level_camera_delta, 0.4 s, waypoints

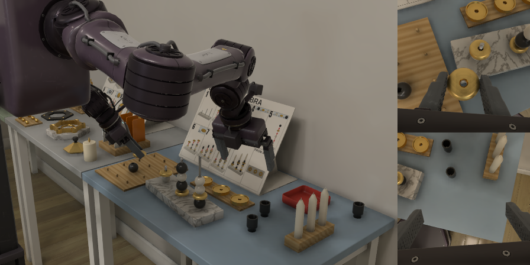R 113 439 1029, 23 90 36, 84 0 -55, 110. L -190 578 1417, 59 79 14, 24 -1 -97, 42. Base. Camera 709, 0 34 94, 100 0 0

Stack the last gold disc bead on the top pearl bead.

R501500500 L604448405500500500494 B500500500
